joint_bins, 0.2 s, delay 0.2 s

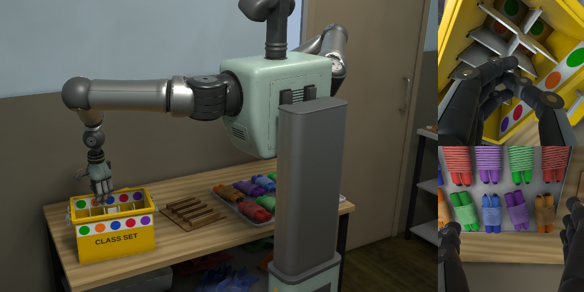R joints 119 52 -142 115 -58 5 56, 461 -330 276, 0 0 -100, 0 100 0, 126, tips 0 -75 145, 23 74 147, 0 74 147, -23 74 147. L joints 97 57 -125 91 -60 3 -42, 519 408 204, 1 -1 -100, 97 25 1, 0, tips 0 -1 142, 23 -1 145, 0 -12 150, -23 -1 145. Torso joints 929. Base. Camera -979 906 963, 78 -53 -35, -56 -83 -1

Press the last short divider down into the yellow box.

128 128 128 128 128 128 128 255 128 128 128 128 128 128 128 128 128 128 128 128 115 127 135 114 132 128 118 0 128 128 128 128 128 128 128 128 128 128 128 128 127 128 128 128
